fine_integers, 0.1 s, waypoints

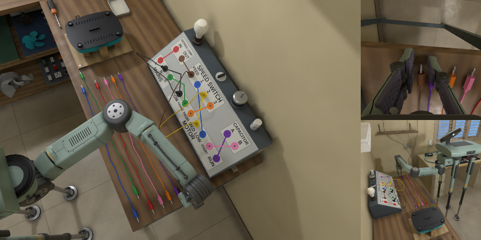R 686 -275 30, 0 0 -100, -100 -7 0, 21. Base. Camera 531 -303 1008, 26 31 -91, 88 -46 10
68640,-27498,2957,22971,-21381,-34,2101,0,0,0

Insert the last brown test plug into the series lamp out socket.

68553,-26608,2057,22723,-21450,303,2102,9,-36,-5
